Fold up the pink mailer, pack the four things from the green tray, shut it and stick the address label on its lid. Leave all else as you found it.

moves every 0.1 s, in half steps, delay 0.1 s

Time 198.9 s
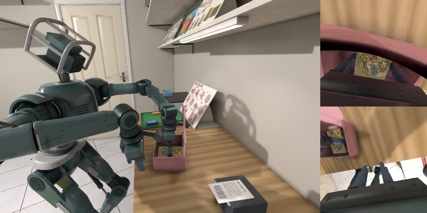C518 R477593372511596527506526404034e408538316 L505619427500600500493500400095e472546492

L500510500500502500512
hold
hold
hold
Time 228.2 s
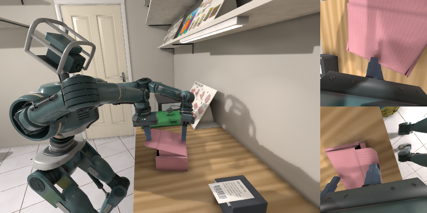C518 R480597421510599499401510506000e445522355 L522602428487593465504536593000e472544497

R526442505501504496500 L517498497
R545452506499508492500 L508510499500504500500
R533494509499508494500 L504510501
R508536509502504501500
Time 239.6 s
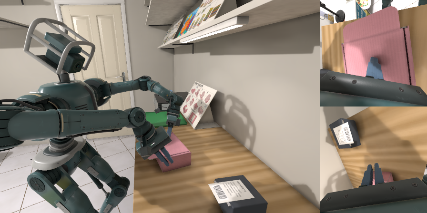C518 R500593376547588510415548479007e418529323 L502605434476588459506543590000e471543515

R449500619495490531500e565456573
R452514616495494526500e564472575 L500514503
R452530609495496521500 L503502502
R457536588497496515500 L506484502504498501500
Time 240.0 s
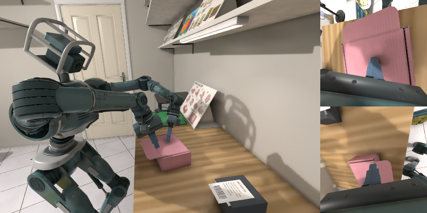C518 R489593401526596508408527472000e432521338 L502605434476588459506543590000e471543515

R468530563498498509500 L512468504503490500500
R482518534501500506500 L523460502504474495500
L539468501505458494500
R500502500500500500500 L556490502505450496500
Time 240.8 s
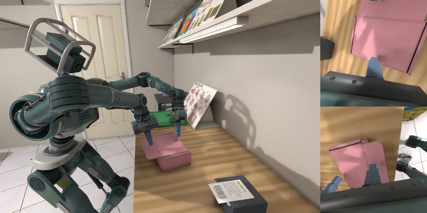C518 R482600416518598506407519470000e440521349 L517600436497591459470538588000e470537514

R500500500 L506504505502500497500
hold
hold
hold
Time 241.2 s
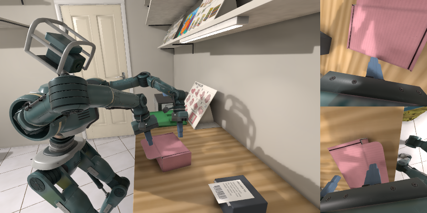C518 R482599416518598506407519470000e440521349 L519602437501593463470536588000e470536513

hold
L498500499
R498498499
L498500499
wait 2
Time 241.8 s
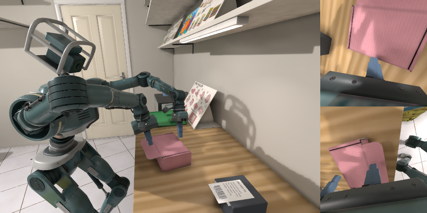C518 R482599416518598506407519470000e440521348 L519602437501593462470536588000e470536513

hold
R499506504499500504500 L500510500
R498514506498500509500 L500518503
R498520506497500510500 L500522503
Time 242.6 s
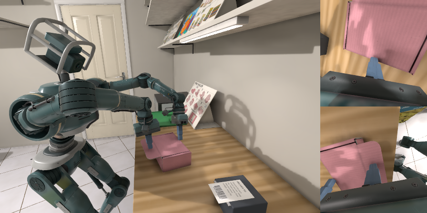C518 R481605417507600503405508469000e444525352 L519606437501593462470536588000e470538514

R495540496497500510500
R491544496496500509500
R485550494496500509500e512518514
R488548496497500508500
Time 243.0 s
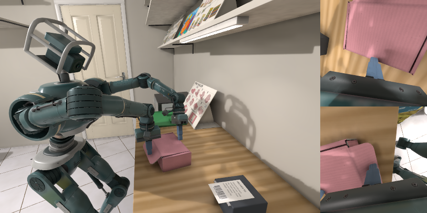C518 R479613416500600500405500469000e447529354 L519606437501592462470537588000e470538514

R491544496498500506500
R497532498
R501520498
R509494502501500498500
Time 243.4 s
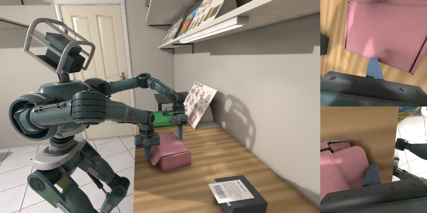C518 R477621415497600499405497469000e448533356 L519606437501592462470537588000e470538514

R510478503502500497500
R515464503
R516460505
R519458504501500496500
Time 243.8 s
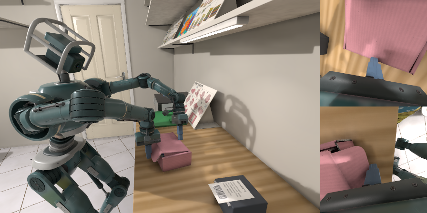C518 R478616416498600499405498469000e448531355 L519606437502592462470537588000e470538514

R519458504
R518462506502500497500
R516470505 L496518499
R512482504
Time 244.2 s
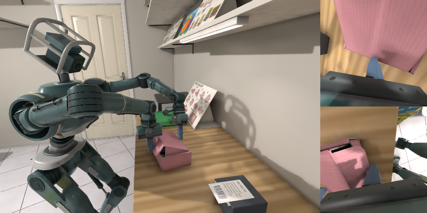C518 R481608416499600500405499469000e447528355 L519605438502592462470537588000e470538514

hold
hold
hold
R512492504
R521488505 L494518498
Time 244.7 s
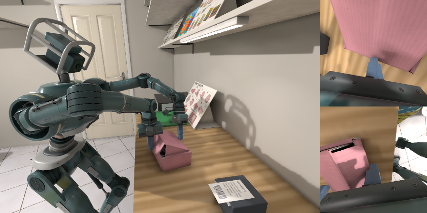C518 R481607417499600500405499469000e447527355 L519605438502592462470537588000e470538514

R527490507
R527494507
R526498509
R524502508
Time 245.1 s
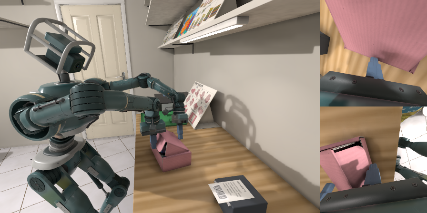C518 R485606418499600500405499469000e448528357 L519605438502592462469537588000e470538514

R516508505
R509514502
R503520500
R503522500
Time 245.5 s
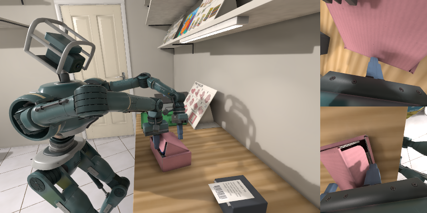C518 R488607419500600500405500469000e449529359 L519605438502592462470537588000e470538514

R503516500
hold
hold
L497506498
L495490494501502506500
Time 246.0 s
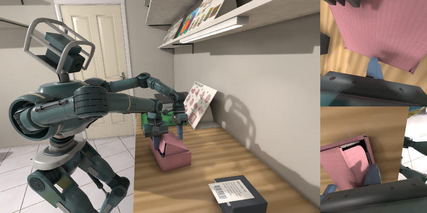C518 R488608419500600500405500469000e449530359 L519605437502592462470537588000e470538514

L492476474495504516500
L488470456489504524500
L482478454489504524500
L474486461491504518500
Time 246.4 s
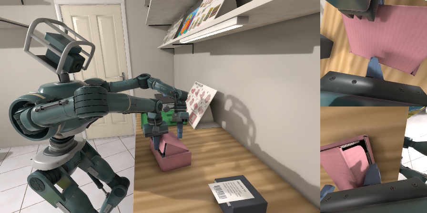C518 R488608419500600500405500469000e449530359 L517601433492591459468537587000e471539509

L478498476494502511500
L487510490
R500516500501500498500 L494512498
R500516500502500494500e498496499 L496512499
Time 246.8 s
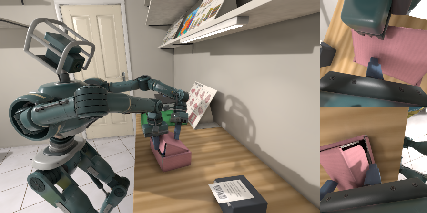C518 R488608419500600500405500469000e449530359 L513599427483588455466537586000e472541506

R501516498504502491500 L496514499
R501516498504502488500 L494516498
R501516498504500488500 L494520498
R501516498504500488500 L494520498
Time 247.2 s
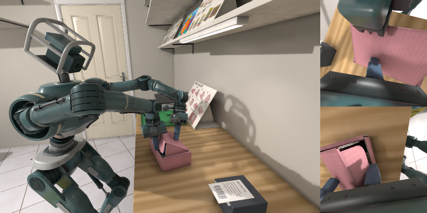C518 R488608419508600502405508470000e448528357 L512600427484588455466538586000e472541507

R501516498505500494500
hold
L496518499
hold
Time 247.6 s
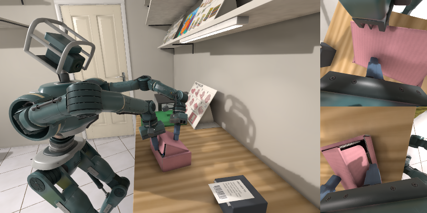C518 R488608419514599504406515469000e446527355 L512600427484587454466538586000e472541507

hold
L494520498
L492522497504500498500
R501516498500502500500 L492524497
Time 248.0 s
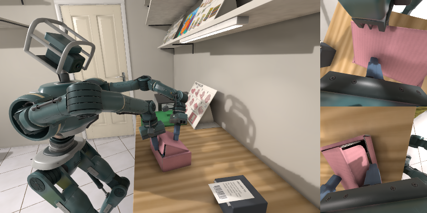C518 R488608419514599504406514469000e446527355 L512600427484587454466538586000e472542507

R501516498501502498500 L494518498502500497500
R501516498502500497500 L492522497502500497500
R501514498504500495500 L492522497504500498500
L492522497
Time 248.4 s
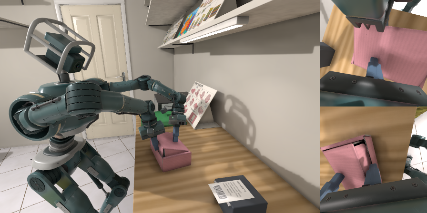C518 R488608419516599505406517469000e446526355 L511602427487589455466538586000e472541508

hold
hold
R500508497502502497500 L494520498500500500500
R495502496504502491500 L494520498500500497500e498496506
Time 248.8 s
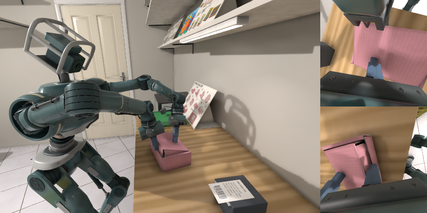C518 R488608419518598505407519469000e446526354 L511602427488589456467538586000e472541508

R489494494506500485500 L494522498501500496500
R482486487507500480514 L494522498502500497500
R474470468511502476509 L494522498502500497500
R468458446512504474520 L496518499502500497500
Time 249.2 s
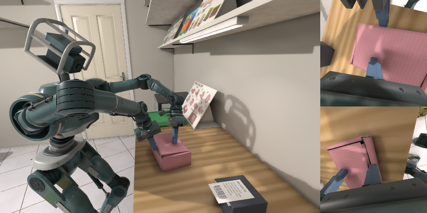C518 R485607417529595509409530470001e442524350 L511605426491589456467539586000e471540509

R482454427509506477500e423486416 L497518500
R501458414509508482520e418498419 L494514501
R518466411509508484500e419512428 L482490504
R528474409506508485507e423528433 L464468508499500502500
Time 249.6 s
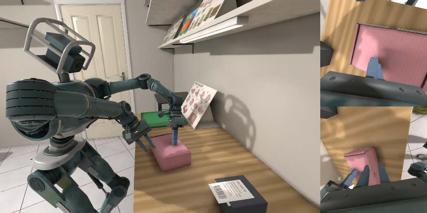C518 R482597403545588515415548477029e426521332 L510606426493590456468540586000e471539509

R539482410505508484500e436548442 L447466511496498499500
R552490406503508482500 L433488513494498498500
R565502402501508481500 L450522508
R573506402500508480500 L478542503
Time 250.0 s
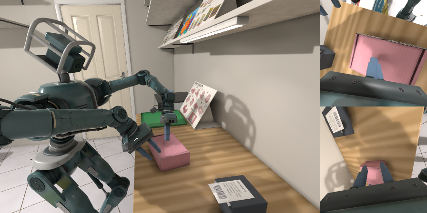C518 R490593383557581516420559484036e411530319 L500601428494589454468542585000e469533518

R576508404500508480500e480540483 L496540499
R576508404500508480503 L500526500
R576512407501508481500 L500520500
R578514418501506481500
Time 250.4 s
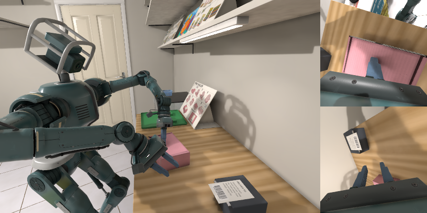C518 R506595362569572513429570488037e407538316 L497606429495588453468543584000e469535519

R575524446501504486500
R572534473
R561534495501502498500
R546528504501502498500e545504523
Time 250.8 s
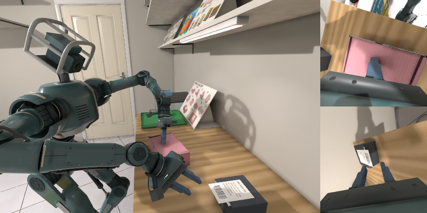C518 R521599349575565511436576491039e413541318 L497606429495588453468543584000e469535519

R525516506
R509506504
R503502500
hold
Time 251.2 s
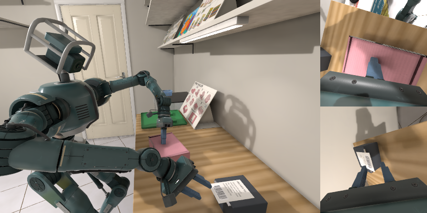C518 R527603350576564510436577492039e419542321 L497606429495588453468543584000e469535519

R503504502 L499516502
R510508507 L496500512
R522512511500498500500 L495482526
R535512513 L511464543504500501500
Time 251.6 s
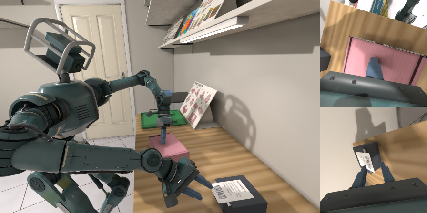C518 R529604350576564511436577492039e420542321 L496606430494588454468542585000e468535520

R543510509 L531456555506502499500
R540508507 L552464561508502499500
R534504505 L565476563510500500500
R520496503 L558482553510500500500
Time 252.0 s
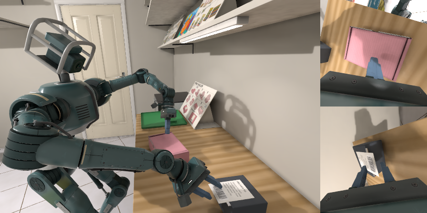C518 R537606353576564511436577491039e427543326 L504597442494591458468538587000e466532526

R507492500500500500497 L543488539507500500500
R501488498 L523494519
R501488498500500500463
R500492500
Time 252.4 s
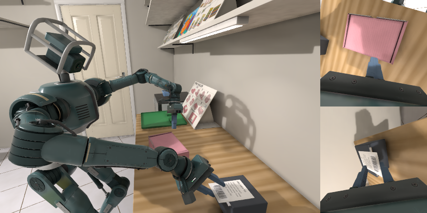C518 R539604353576564511436576491032e429543328 L512595449494592462468535588000e466532526

hold
R506502499 L502502501
hold
hold
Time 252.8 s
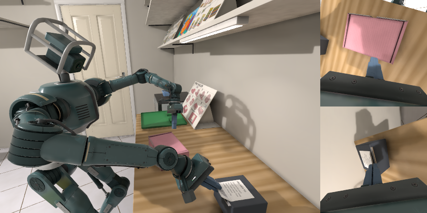C518 R539603353576564511437577491001e429542328 L512595450494592462468535588000e466532526

hold
hold
hold
R503492500
R507482500
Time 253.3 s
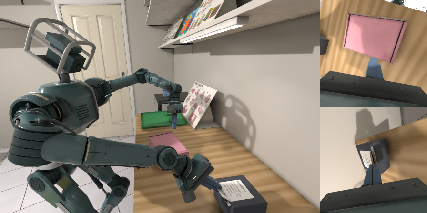C518 R539603353576564511437577491000e429543328 L512595450494592462468535588000e466532526

R514464501
R520454503e509478512
R519444504
R517432507
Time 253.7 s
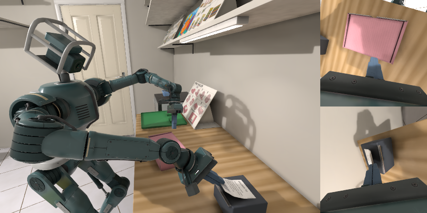C518 R541597353576564511436577491000e430540329 L512595450494592462468535588000e466532526

R502434521
R485442541500498500500
R464464568500494500500
R449490586500494500500
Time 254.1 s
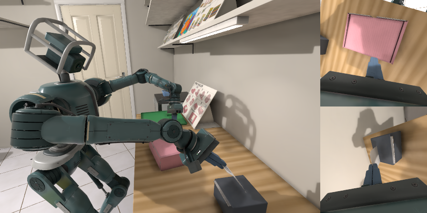C518 R542583358576564512436577491000e430534330 L512595450494592462468535588000e466532526

R441504593500494500500
R441502596500494500500
R440502598500494500500
R439502599500494500500e506488509
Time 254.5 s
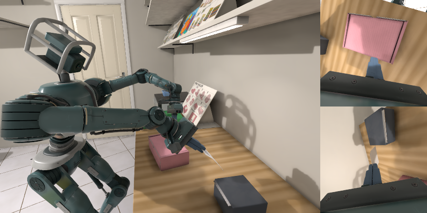C518 R530582377575564515437577488000e427529330 L512595450494592462468535588000e466532526

R439504599500494500500e513486517
R439504599500492503500
R440502598500492503500
R441502596500494500500
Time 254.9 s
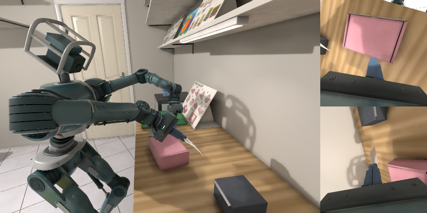C518 R517583399575564518438577485000e430527333 L512595450494592462468535588000e466532526

R440502598500494500500
R440502595500494500500e536488546 L500500500
R450502578500494500500e530486544
R464502558
